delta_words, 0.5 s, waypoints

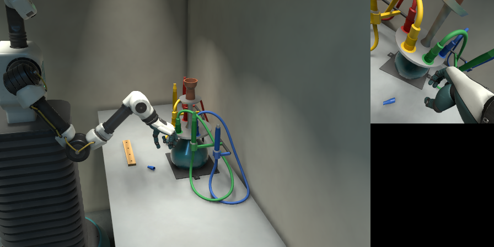R -80 760 1332, -6 100 2, 98 5 17, 32, tips 15 23 124, 24 70 125, 6 71 125, -10 40 66, -22 39 60. Base. Camera 922, 0 44 90, 100 -1 0

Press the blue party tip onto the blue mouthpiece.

R left 59 down 90 away 45 tipnear 6 ccw 33 tipright 4 close 1t500500500i500500501m500500500r500500500l500500500
